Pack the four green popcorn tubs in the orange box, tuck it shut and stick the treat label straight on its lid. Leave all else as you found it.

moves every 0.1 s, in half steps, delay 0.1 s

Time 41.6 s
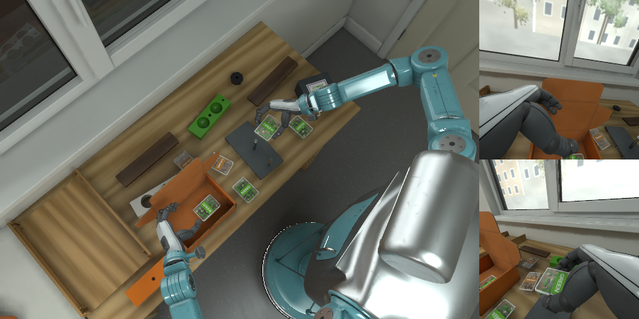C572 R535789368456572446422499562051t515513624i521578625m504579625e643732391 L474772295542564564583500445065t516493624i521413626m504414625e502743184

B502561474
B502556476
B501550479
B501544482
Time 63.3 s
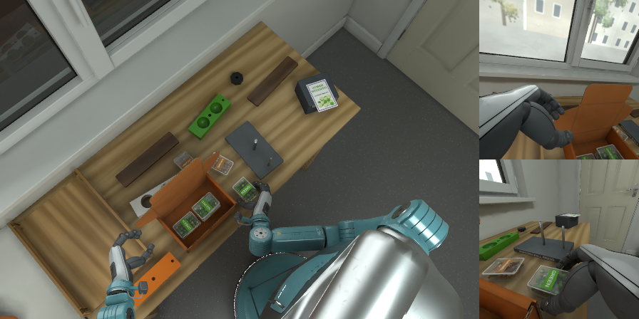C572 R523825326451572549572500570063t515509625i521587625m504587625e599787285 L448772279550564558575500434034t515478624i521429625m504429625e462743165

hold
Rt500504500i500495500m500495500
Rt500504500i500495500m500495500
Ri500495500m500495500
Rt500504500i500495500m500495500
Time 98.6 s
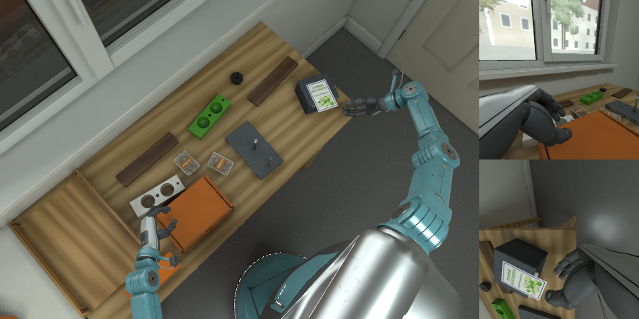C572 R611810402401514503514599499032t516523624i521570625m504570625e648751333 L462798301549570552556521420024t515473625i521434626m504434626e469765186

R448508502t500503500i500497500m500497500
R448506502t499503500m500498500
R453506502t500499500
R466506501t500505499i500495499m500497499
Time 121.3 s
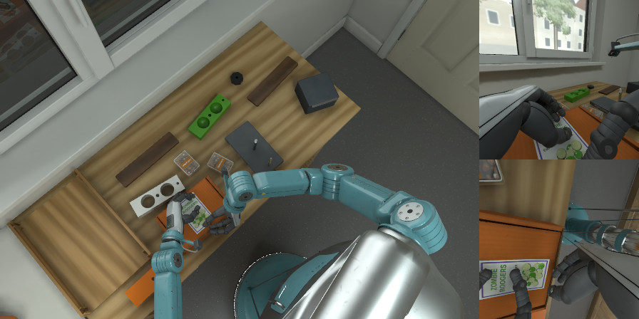C572 R492804294421553468561574472016t515531624i521562625m504562625e583770322 L479807313552569550551522417023t515472624i521434626m504434625e474770198

R506500495
hold
Lt493504501m499493503
hold
Lt493505501
R504500499 L501510499
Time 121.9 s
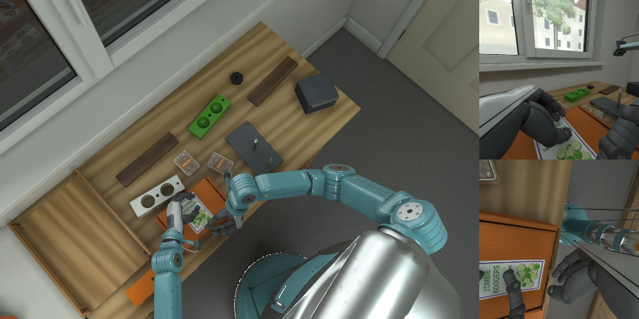C572 R494803293421553468561574472016t515531624i521562625m504562625e584770322 L479807313552569550550522417024t515472624i521434626m504432626e474770198

R516498494 L503492497m499495502
R534492499 L512482489
R555484512 L527484476m500503499
R568480524 L537492469t504499500m501505498
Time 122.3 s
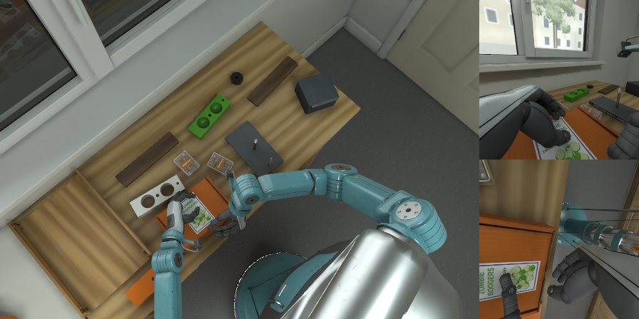C572 R497803292421553468561574472016t515531624i521562625m504562625e588771322 L480805312552570549550521416030t509475625i521434626m503427628e474770197

R574480533 L541504468t506497500m501505498
R572480537 L529512476t506497500
R572480540e571490522 L515522487
R570480541 L506524495
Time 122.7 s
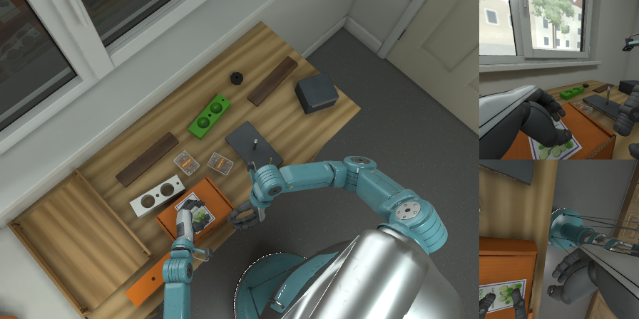C572 R512798299421553468561574472016t515531624i521562625m504562625e602770328 L487805306552570549550521416026t514474625i521434626m504433626e478773190

R567482541 L503520500
R556486535 L501518499
R538490527 Lt498500500m500501500
R520494517 L501506499
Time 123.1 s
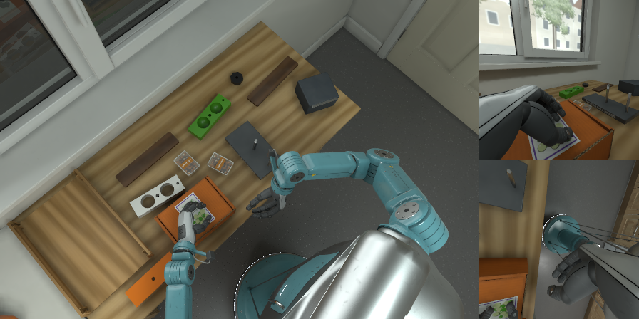C572 R527794307421553468561574472016t515531624i521562625m504562625e616766332 L487807306552570550550522416024t517473625i521434626m505433625e478773190

R507498507 L503490500m499501500
L493482493t497501500
L475484479
L470502473t500501500
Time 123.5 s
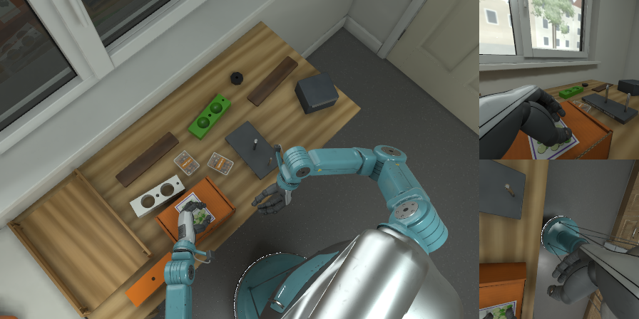C572 R529794309421553468561574472016t515531624i521562625m504562625e619765333 L487806305552570549550521416024t515472624i521434626m504434625e478772189

L481518485t501500500
L494524497
L500518500
L501516499
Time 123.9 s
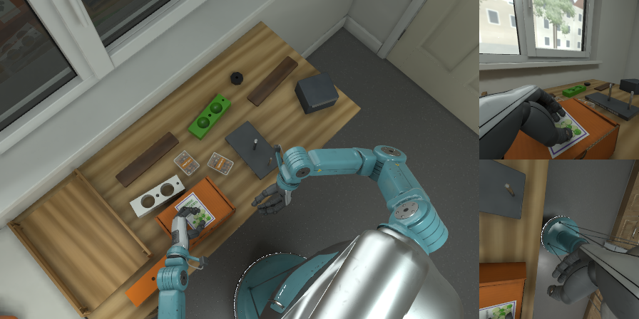C572 R529793309421553468561574472016t515531624i521562625m504562625e619765333 L483807302552570549550522416024t516473624i521434626m504435625e475770186

L501516499m500499501
L501506499t498500500
L501490499t497500500
L493482493m499499501
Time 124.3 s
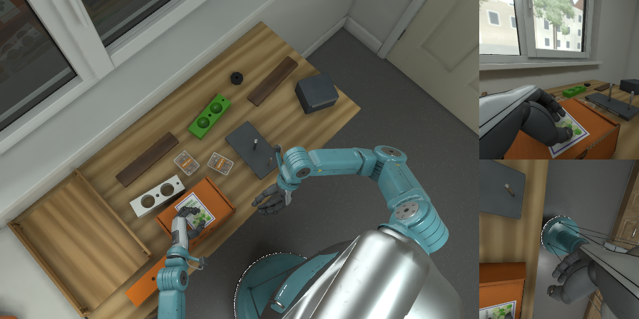C572 R529794309421553468561574472016t515531624i521562625m504562625e619765333 L483807302552570549550522416023t517472624i521434626m505434625e475769186

L477486481
L473502476t500501500
L482518484
L495522494t501500500
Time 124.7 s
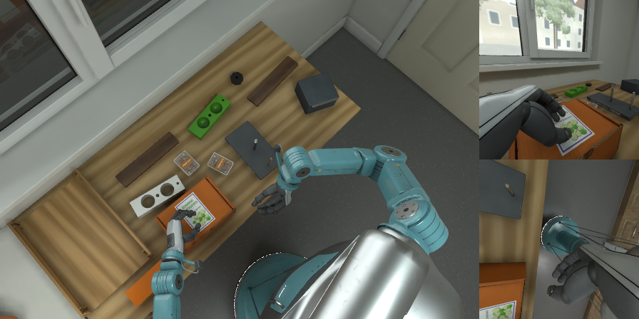C572 R529793309421553468561574472016t515531624i521562625m504562625e619765333 L479806298552570549550521416024t514472624i521434626m504433626e472767183

L500518500
L500518500
hold
Lt498500500
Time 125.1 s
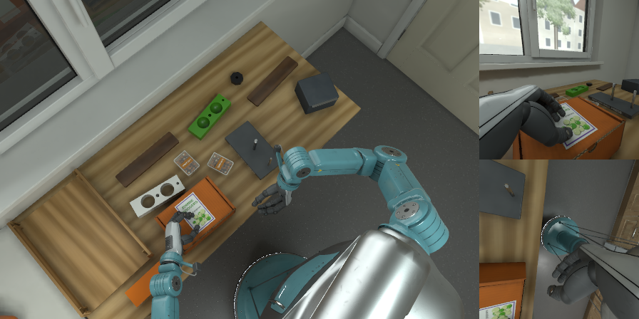C572 R529793309421553468561574472016t515531624i521562625m504562625e619765333 L478807298552570550550522416024t517472624i521434626m504434625e472766183

hold
hold
Rt500494500i500506500m500506500 L501508499t497507500i500494500m499493501
Rt500489500i500512500m500512500 L500498494t496514500i500489500m499486501
Rt500484500i500516500m500515500 L492480480t496522499i500485499m499480500
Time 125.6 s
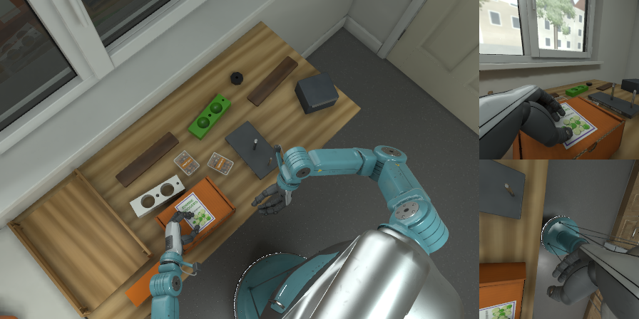C572 R529794309421553468561574472022t515528624i521565625m504566625e619765333 L478807298552570549550522416028t517474624i521430626m504432625e472766183

Rt500483500i500517500m500516500 L484462458t497523499i500488500m500484500
Ri500511500m500511500 L472456434t500511500m500493500
L464464416t501500500m501500500
L459466410t502495501
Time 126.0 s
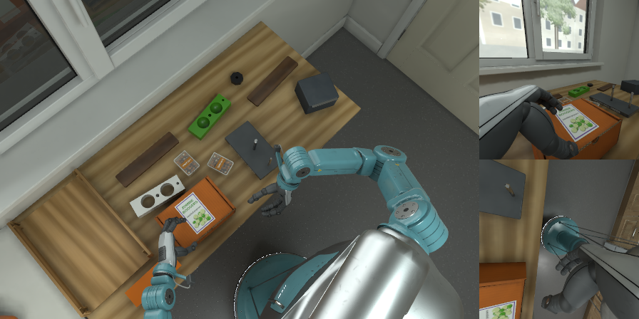C572 R529793309421553468561574472058t515511624i521583625m504583625e619765333 L474800287552570549550521416066t514496624i521417626m504414625e469760175

L460468409
L462470410t501498500
L463470415
L472476434
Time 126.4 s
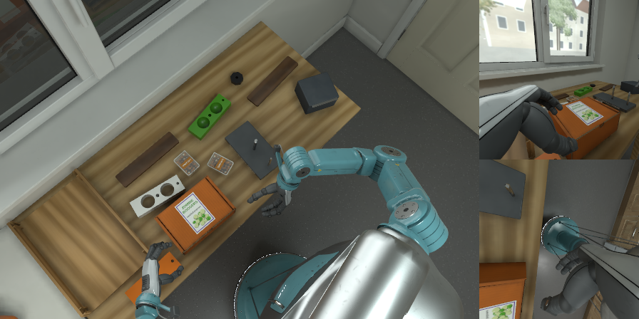C572 R529794309421553468561574472060t515509624i521584625m504584625e619765333 L465794268551570549550521416060t515491624i521416626m504415625e467746159

L482484457
L491492481
hold
hold
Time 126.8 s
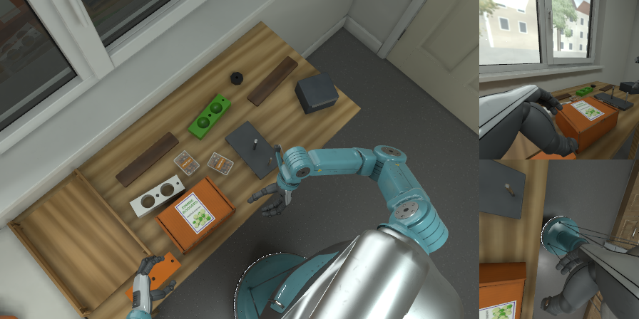C572 R529794309421553468561574472060t515509624i521584625m504584625e619765333 L462790260552570549550521416060t515491624i521416626m504415625e470740152

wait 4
R501500499
hold
hold
hold
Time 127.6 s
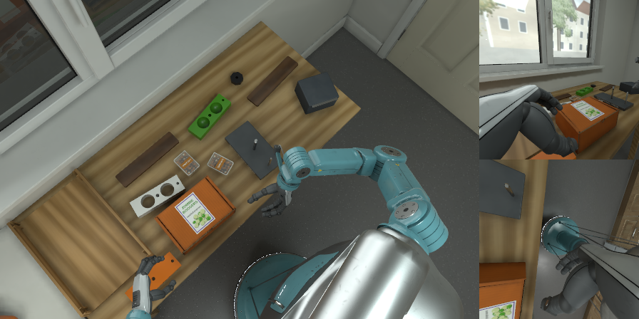C572 R529794309421553468561574472060t515509624i521584625m504584625e619765333 L462791260552570549550521416060t515491624i521416626m504415625e469741152

hold
hold
hold
hold
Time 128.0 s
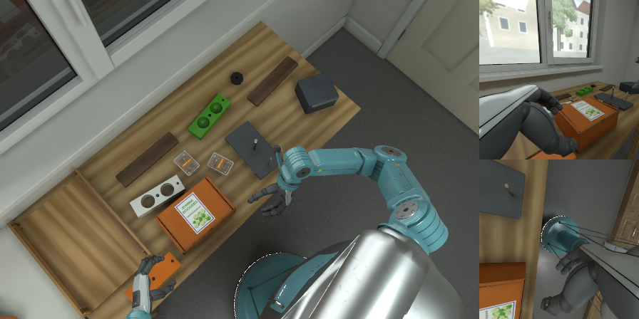C572 R529794309421553468561574472060t515509624i521584625m504584625e620765333 L462791260552570549550521416060t515491624i521416626m504415625e469741152

hold
hold
hold
hold
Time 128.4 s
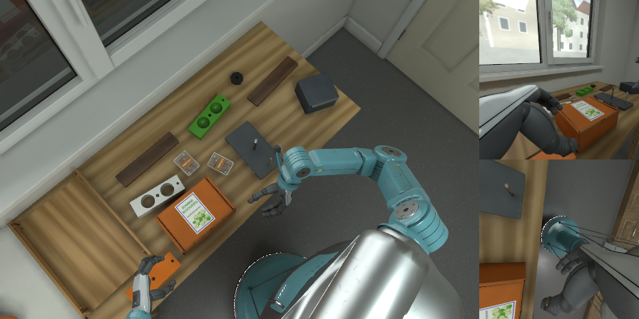C572 R529794309421553468561574472060t515509624i521584625m504584625e620765333 L462791260552570549550521416060t515491624i521416626m504415625e469741152

done
